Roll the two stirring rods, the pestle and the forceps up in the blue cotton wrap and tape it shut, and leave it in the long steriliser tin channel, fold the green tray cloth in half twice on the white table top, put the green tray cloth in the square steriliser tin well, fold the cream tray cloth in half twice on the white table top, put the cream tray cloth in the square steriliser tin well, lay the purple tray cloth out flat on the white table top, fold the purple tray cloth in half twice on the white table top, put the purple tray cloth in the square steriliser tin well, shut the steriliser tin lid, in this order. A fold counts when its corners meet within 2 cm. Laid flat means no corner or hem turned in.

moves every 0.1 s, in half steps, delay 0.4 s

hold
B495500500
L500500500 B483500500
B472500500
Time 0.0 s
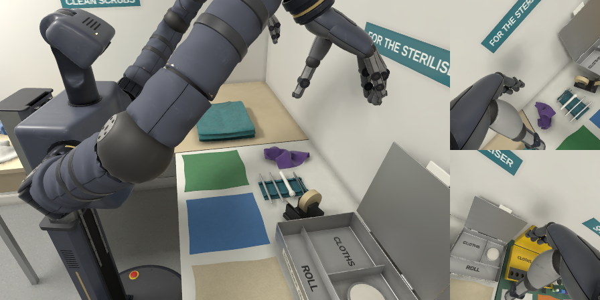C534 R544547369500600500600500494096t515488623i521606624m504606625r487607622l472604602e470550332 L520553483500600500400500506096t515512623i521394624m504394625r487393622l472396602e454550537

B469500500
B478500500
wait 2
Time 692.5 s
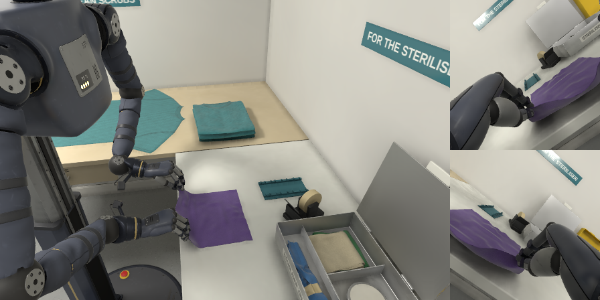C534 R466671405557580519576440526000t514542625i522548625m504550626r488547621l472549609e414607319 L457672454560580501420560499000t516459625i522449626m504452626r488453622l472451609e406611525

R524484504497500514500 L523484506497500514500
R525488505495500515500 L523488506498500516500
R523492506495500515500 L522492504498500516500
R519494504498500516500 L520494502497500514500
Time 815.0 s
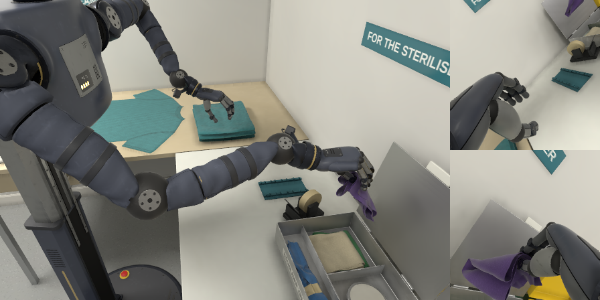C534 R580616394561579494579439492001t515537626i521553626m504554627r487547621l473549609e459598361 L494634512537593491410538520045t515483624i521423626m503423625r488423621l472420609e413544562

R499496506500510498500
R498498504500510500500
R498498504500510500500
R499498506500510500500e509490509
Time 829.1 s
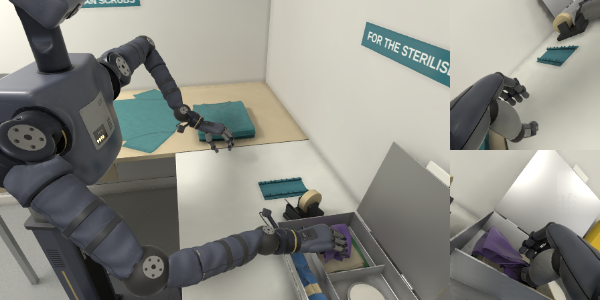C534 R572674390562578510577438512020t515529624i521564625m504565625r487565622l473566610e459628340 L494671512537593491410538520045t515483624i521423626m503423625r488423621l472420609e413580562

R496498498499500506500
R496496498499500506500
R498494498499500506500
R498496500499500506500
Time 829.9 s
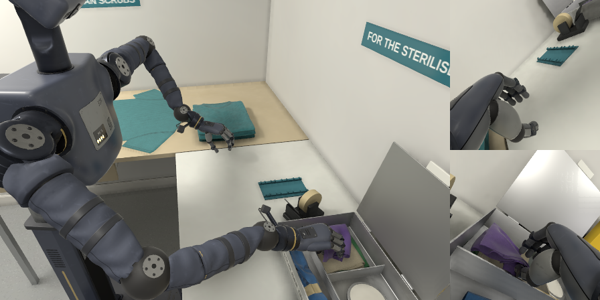C534 R569673389555583508582444513020t515529624i521564625m504565625r487565622l473566610e461623336 L494671512537593491410538520045t515483624i521423626m503423625r488423621l472420609e413580562

R498494500499500506500
R496496500499500506500
R498492498499502506500
R498490498499502508500
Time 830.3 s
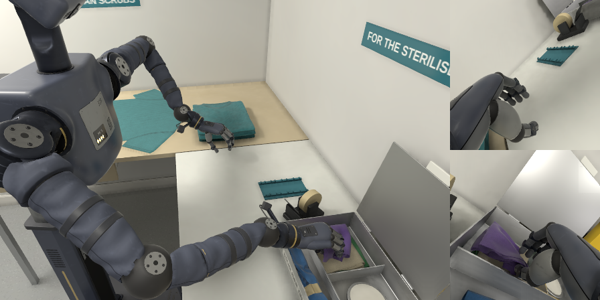C534 R569673389551586507585449512020t515529624i521564625m504565625r487565622l473566610e462620335 L494671512537593491410538520045t515483624i521423626m503423625r488423621l472420609e413580562

R500490498499502510500
R502488498499502510500
R500488498499502510500
R500486498499502510500e516468498
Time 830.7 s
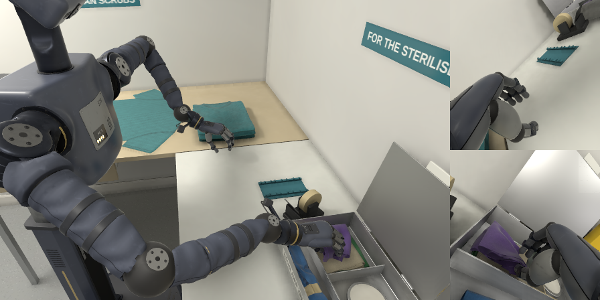C534 R568671389547588506587453512020t515529624i521564625m504565625r487565622l473566610e464617334 L494671512537593491410538520045t515483624i521423626m503423625r488423621l472420609e413580562

R500486498499502512500e516468500
R500486498499504512500
R500488498497504510500
R500488500497502510500
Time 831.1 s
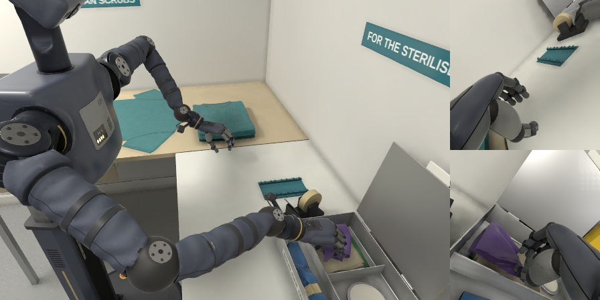C534 R568669388540592505591460511020t515529624i521564625m504565625r487565622l473566610e466613334 L494671512537593491410538520045t515483624i521423626m503423625r488423621l472420609e413580562

R500486498499502512500
R502484496499502512500
R499482494499504510500
R498480496499504510500
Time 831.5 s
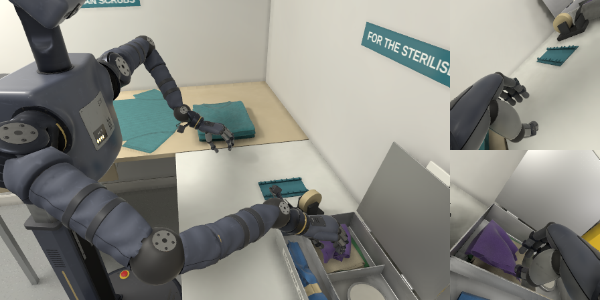C534 R567666388532595503594468509020t515529624i521564625m504565625r487565622l473566610e469607334 L494671512537593491410538520045t515483624i521423626m503423625r488423621l472420609e413580562

R499476494499504512500
R499476494499504512500
R497478494499504510500
R498482496499504508500
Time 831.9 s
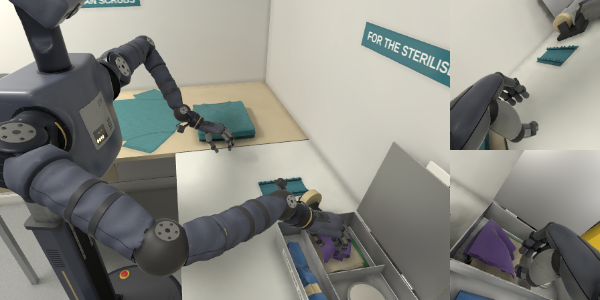C534 R567663387524597502597476507020t515529624i521564625m504565625r487565622l473566610e471602334 L494671512537593491410538520045t515483624i521423626m503423625r488423621l472420609e413580562

hold
hold
hold
R506502495500498500500t500491500i500509500m500508500r500509500l500509500e502494502
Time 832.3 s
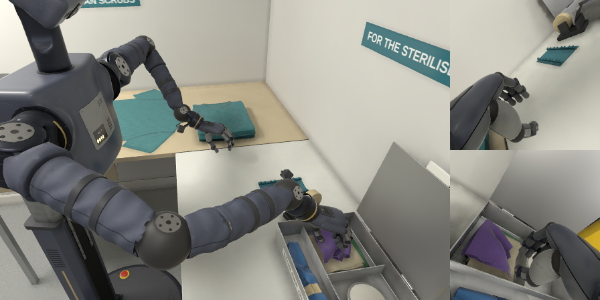C534 R566658386516599501599484504020t515529624i521564625m504565625r487565622l473566610e472598335 L494671512537593491410538520045t515483624i521423626m503423625r488423621l472420609e413580562

R511504491500496498500t500483500i500517500m500515500r500514500l500513500e502496502
R515504490502496496500t500476500i500524500m500518500r500522500l499523499
R515506490502496496500i500517500m500517500r500517500l500517499
R515506488499494494500t500490500m500511500
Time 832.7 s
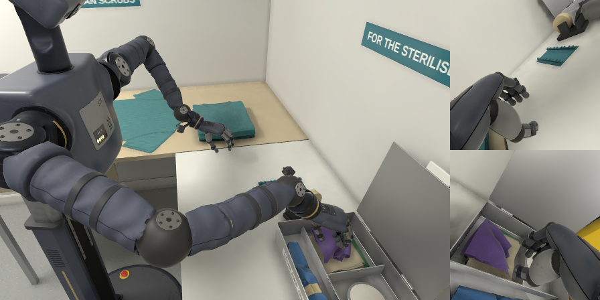C534 R566657385514599500599486503020t515529624i521564625m504565625r487565622l473566610e473597335 L494671512537593491410538520045t515483624i521423626m503423625r488423621l472420609e413580562

R513504491499494494500r500504499l500502499
R515504488502496496500l500501500
R515504490502496496500r500501500
R515506490500496496500
